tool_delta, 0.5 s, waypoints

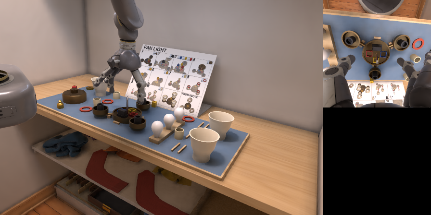R -125 310 893, -5 100 4, -86 -6 51, 120, tips 0 -75 176, 30 125 157, 0 68 178, -30 125 157. Base. Camera 440, 2 38 93, 100 -6 0

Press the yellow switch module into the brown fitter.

R443495497502506494465t500515499i500501500m500477500r500500500
